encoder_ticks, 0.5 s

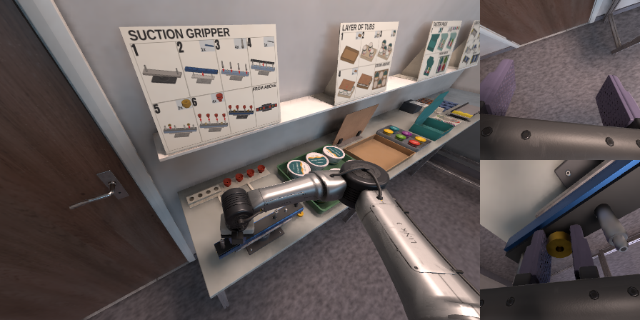R joints 85 36 -94 116 -97 85 102, 445 -118 99, 0 0 -100, -38 -93 0, 25. L joints 66 122 -39 136 -72 64 0, 293 457 370, 62 -4 -79, -34 -91 -22, 94. Torso joints 327. Base. Head -24 42. Camera 236 -34 633, 68 -30 -67, -41 -91 0
3014,2462,974,3367,945,3018,3210,25,2798,3435,1603,3599,1227,2781,2050,94,327,0,0,2048,1776,2523

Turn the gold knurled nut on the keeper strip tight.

2978,2462,1010,3364,926,3042,3903,35,2801,3438,1592,3603,1222,2774,2049,94,331,0,0,2048,1777,2524
